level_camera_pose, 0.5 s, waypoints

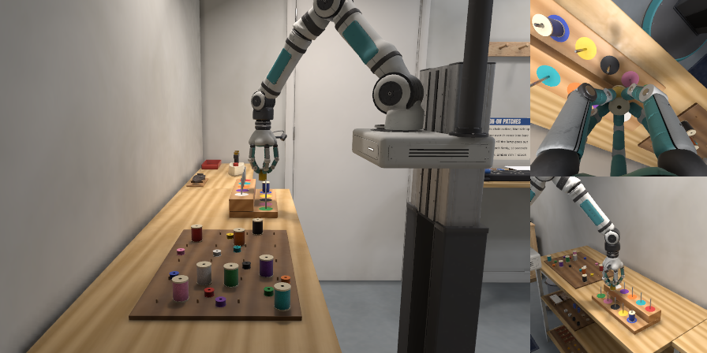R -8 244 1499, 0 100 -1, -31 -1 -95, 26, tips 0 -20 146, 20 -6 146, 13 18 146, -12 17 146, -19 -7 146. Base. Camera 396, 0 18 98, 100 -1 0
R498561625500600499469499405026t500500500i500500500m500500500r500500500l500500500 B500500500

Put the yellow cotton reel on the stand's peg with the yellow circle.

R501562650501600500468500405011t500509496i486504492m492489494r508488492l515505492
